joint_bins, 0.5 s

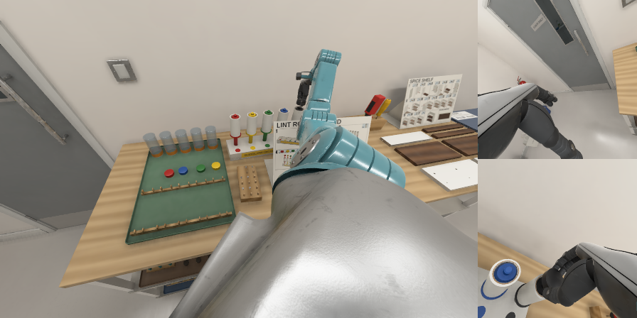R joints 24 61 65 56 10 -83 -12, 212 -855 261, 0 0 -100, 45 -89 0, 34, tips 16 22 124, 21 70 126, 4 71 125. L joints 104 56 -50 98 78 -109 35, 459 334 529, 0 0 -100, -100 0 0, 96, tips 15 12 123, 21 -106 124, 4 -106 125. Torso joints 419. Base. Head -58 46. Camera 78 -69 617, 37 -59 -72, -85 -53 0

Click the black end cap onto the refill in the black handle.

123 120 134 138 126 132 126 51 128 128 128 128 128 128 128 128 128 128 128 128 128 128 128 128 255 128 128 128 128 128 128 128 128 128 128 128 128 128 128 128
